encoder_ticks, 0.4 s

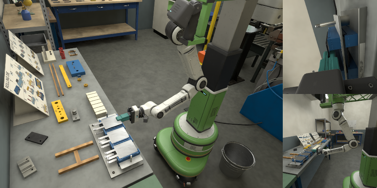R joints 16 -35 -20 109 3 15 75, 687 30 67, 100 0 0, 0 0 -100, 3. Torso joints 585. Base. Camera 976 741 841, -41 -68 -61, -87 48 5
2232,1647,1815,3284,2084,2222,2907,3,585,0,0,2048

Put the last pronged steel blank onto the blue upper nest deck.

2226,1654,1819,3262,2089,2241,2906,0,585,0,0,2048
